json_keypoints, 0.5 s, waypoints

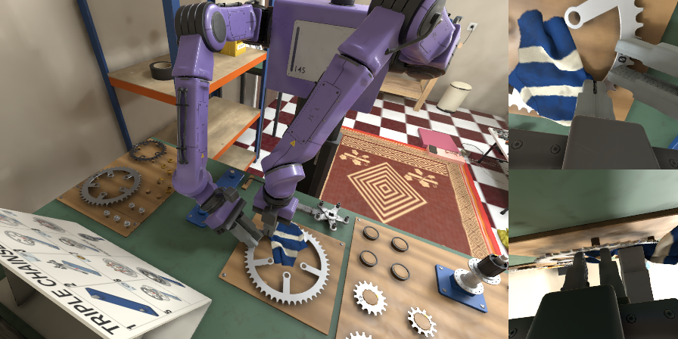R 524 -10 31, -1 82 -57, -100 -2 0, 18. L 477 15 28, 0 0 -100, 2 -100 0, 3. Base. Camera 840 99 546, -70 -28 -65, -43 90 8
{"right": {"points": [525.5, -108.1, 99.9, 543.3, -9.5, 31.2, 505.4, -10.1, 31.0]}, "left": {"points": [477.3, 15.1, 147.8, 477.6, 3.8, 27.8, 477.1, 26.6, 27.8]}, "base": [0.0, 0.0, 0.000]}

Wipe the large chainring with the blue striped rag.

{"right": {"points": [525.3, -107.2, 96.1, 542.9, -9.4, 26.3, 505.0, -9.9, 26.3]}, "left": {"points": [495.3, 41.3, 145.8, 495.3, 28.6, 25.8, 494.8, 53.7, 25.8]}}
